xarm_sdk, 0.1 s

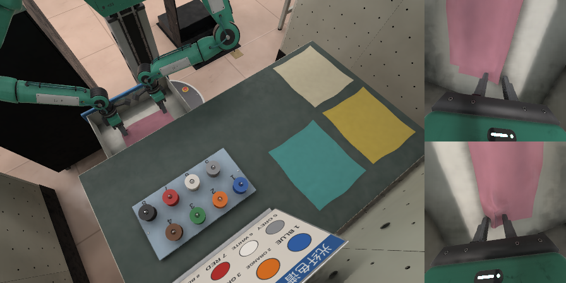R 262 -284 679, 26 1 -96, 96 1 26, 32. L 259 -68 679, 26 1 -97, -97 -1 -26, 32. Base. Camera 919 -189 1610, -36 22 -91, 56 83 -2
right.set_servo_cartesian([262.5, -284.2, 678.7, 164.7, -0.2, 90.4])
right.set_gripper_position(248)
left.set_servo_cartesian([259.0, -68.2, 679.4, -164.9, 0.2, -89.4])
left.set_gripper_position(250)
base.move(0.0, 0.0, 0.0)

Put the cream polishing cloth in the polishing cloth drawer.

right.set_servo_cartesian([255.4, -285.2, 697.3, 165.0, -0.2, 90.4])
right.set_gripper_position(271)
left.set_servo_cartesian([253.0, -68.8, 697.8, -165.2, 0.1, -89.4])
left.set_gripper_position(274)
